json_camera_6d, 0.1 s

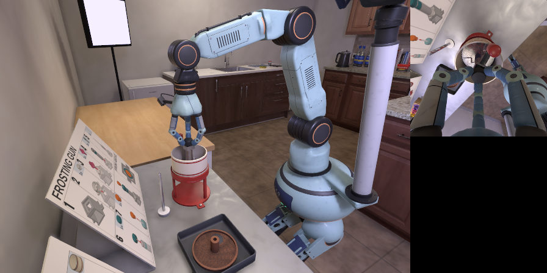R -53 10 674, 2 91 42, 84 -24 49, 24, tips 0 -19 146, 17 10 146, -18 10 146. Base. Camera 498, -2 -91 -42
{"arm": {"position": [-0.053, 0.010, 0.674], "rotation": [-0.543, -0.346, 0.765, 0.840, -0.240, 0.487], "gripper": 0.024, "thumb": [0.000, -0.019, 0.146], "index": [0.017, 0.010, 0.146], "middle": [-0.018, 0.010, 0.146]}, "base": [0.000, 0.000, 0.000]}

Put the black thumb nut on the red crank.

{"arm": {"position": [-0.053, 0.011, 0.675], "rotation": [-0.544, -0.346, 0.764, 0.839, -0.242, 0.488], "gripper": 0.031, "thumb": [0.000, -0.023, 0.146], "index": [0.021, 0.012, 0.146], "middle": [-0.022, 0.012, 0.146]}, "base": [0.000, 0.000, 0.000]}
